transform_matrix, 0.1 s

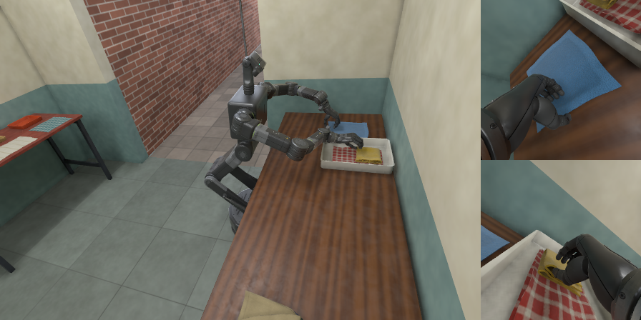R 650 37 57, 64 5 -76, 76 0 64, 17, tips 15 31 124, 21 63 125, 4 63 125, -12 64 121, -28 65 110. L 483 299 43, -14 5 -99, -99 0 14, 43, tips 15 -18 124, 21 -76 125, 4 -76 125, -12 -76 122, -28 -79 109. Base. Camera 508 -1387 986, -33 75 -58, 94 31 -13
right matrix: -0.036 0.764 0.644 0.650 0.999 0.002 0.054 0.037 0.040 0.645 -0.763 0.057; gripper: 0.017; thumb: 0.015 0.031 0.124; index: 0.021 0.063 0.125; middle: 0.004 0.063 0.125; ring: -0.012 0.064 0.121; little: -0.028 0.065 0.110
left matrix: -0.009 -0.990 -0.139 0.483 -0.999 0.003 0.049 0.299 -0.048 0.139 -0.989 0.043; gripper: 0.043; thumb: 0.015 -0.018 0.124; index: 0.021 -0.076 0.125; middle: 0.004 -0.076 0.125; ring: -0.012 -0.076 0.122; little: -0.028 -0.079 0.109
base: 0.000 0.000 0.000

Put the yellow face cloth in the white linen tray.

right matrix: -0.036 0.764 0.644 0.646 0.999 0.002 0.054 0.036 0.040 0.645 -0.763 0.063; gripper: 0.028; thumb: 0.015 0.025 0.124; index: 0.021 0.067 0.125; middle: 0.004 0.067 0.125; ring: -0.012 0.068 0.121; little: -0.028 0.070 0.110
